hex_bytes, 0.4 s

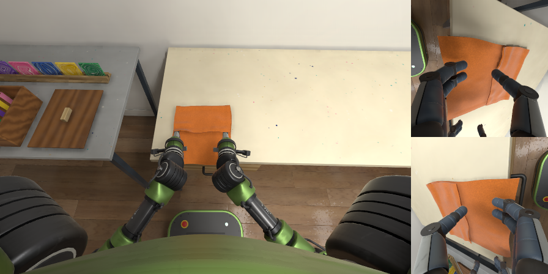R 77 727 322, 3 88 47, -5 47 -88, 44, tips 0 -31 146, 12 30 147, -12 30 147. L -111 726 326, -3 88 47, -4 -47 88, 43, tips 0 31 145, 12 -30 147, -12 -30 147. Base. Head 0 63. Camera 1604, 0 89 46, 100 0 0

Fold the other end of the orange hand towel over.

7FE8097F5800800800A5B8008008008008008008008008008027F77F6800800800A7780080080080080080080080080050480B7FF800800
